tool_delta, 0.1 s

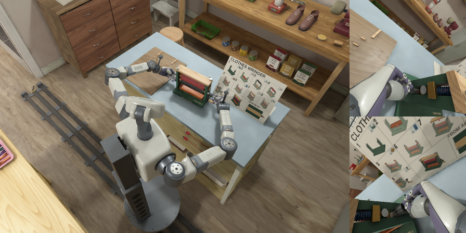R 273 1364 1157, -59 35 73, 78 47 41, 0, tips 15 49 121, 21 51 126, 8 51 125, -13 51 121, -28 53 109. L 12 1362 1342, 77 35 -52, -34 -46 -82, 0, tips 12 -50 121, 21 -50 125, 2 -49 125, -13 -48 122, -28 -49 110. Base. Camera 2293, 0 81 58, 100 0 0

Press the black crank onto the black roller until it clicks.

R503491516502500500500t506530480i498477488m497488494r500500500l500500500 L504505518498500500500t508469480i499521489m503511494r500500500l500500499 B500500500
